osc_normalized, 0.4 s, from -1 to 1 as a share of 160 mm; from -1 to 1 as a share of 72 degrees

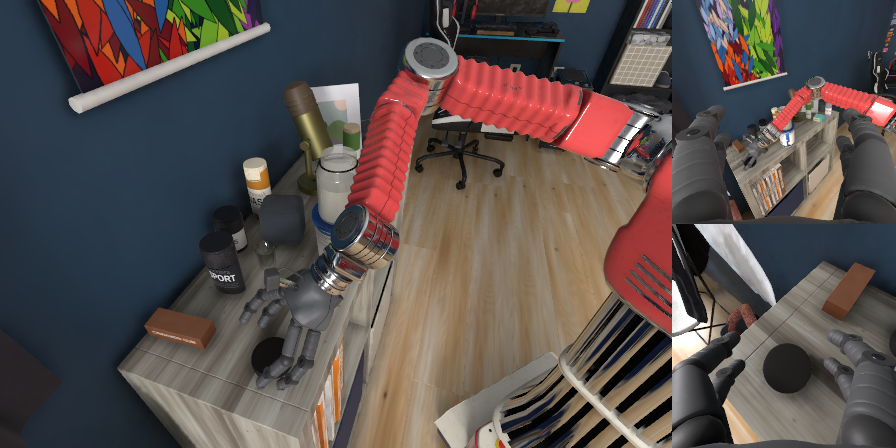R 730 -266 48, 71 -3 -70, -4 -100 0, 97, tips 19 -56 147, 18 57 147, -18 57 147, -18 -57 147. L 454 40 442, 9 -99 -7, -99 -8 -14, 126, tips 18 74 147, 18 -74 147, -18 -74 147, -18 74 147. Camera 749 51 535, -32 -70 -63, -90 43 -2

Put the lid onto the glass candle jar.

[-0.001, -0.005, -0.019, 0.000, 0.000, 0.000, -0.53, 0.000, 0.016, 0.000, 0.000, -0.009, -0.002, 0.000, -0.010, 0.000, 0.000, 0.010, 0.000, 0.000, 0.000, 0.000, 0.000, 0.000, 0.000, -1.00, 0.000, 0.000, 0.000, 0.000, 0.000, 0.000, 0.000, 0.000, 0.000, 0.000, 0.000, 0.000]
